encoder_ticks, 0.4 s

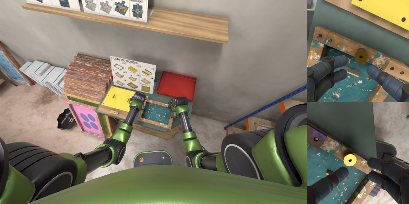R joints -3 -5 97 9 -66 161, 443 -197 101, -22 -8 -97, -91 -34 23, 28, tips 0 -23 144, 12 22 146, -12 22 146. L joints -22 8 79 -15 -54 -155, 540 54 99, -6 1 -100, 100 -5 -6, 28, tips 0 22 144, 12 -23 145, -12 -23 145. Torso joints 840. Base. Head -5 62. Camera 97 -6 987, 47 -4 -88, -8 -100 0
2014,1988,3148,2145,1296,3875,28,0,-23,144,12,22,146,-12,22,146,1794,2145,2951,1882,1438,280,28,0,22,144,12,-23,145,-12,-23,145,840,0,0,2048,1995,2751

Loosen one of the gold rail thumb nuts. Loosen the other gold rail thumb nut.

2013,1993,3053,2148,1413,3882,32,0,-26,146,12,24,147,-12,24,147,1804,2173,2828,1886,1528,273,34,0,25,145,12,-25,146,-12,-25,146,840,0,0,2048,1996,2751
